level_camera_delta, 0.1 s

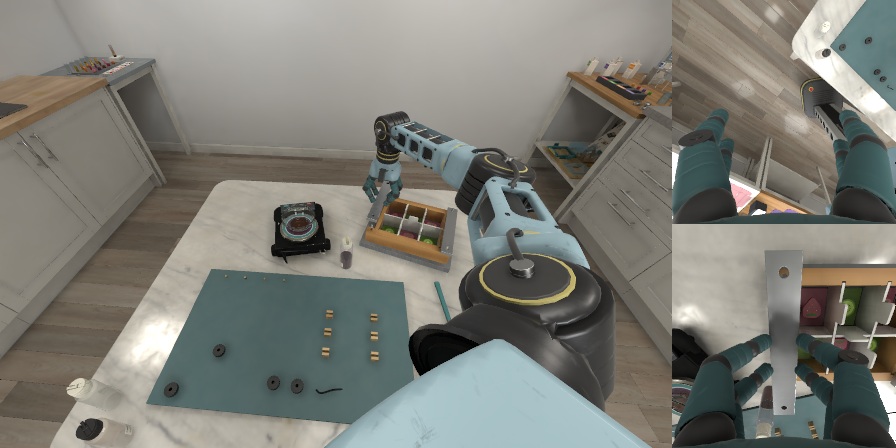R 138 523 627, 0 100 0, 93 0 -37, 24, tips 18 -20 130, 19 20 131, -19 20 131, -19 -20 130. L -480 177 -110, 0 100 0, 85 0 53, 112, tips 19 66 131, 19 -66 131, -19 -66 131, -19 66 131. Base. Head -43 46. Camera 652, 0 72 70, 100 0 0

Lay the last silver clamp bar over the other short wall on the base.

R500505500500500500485t500517494i500472487m500472487r500527488 L500500500 B500500500
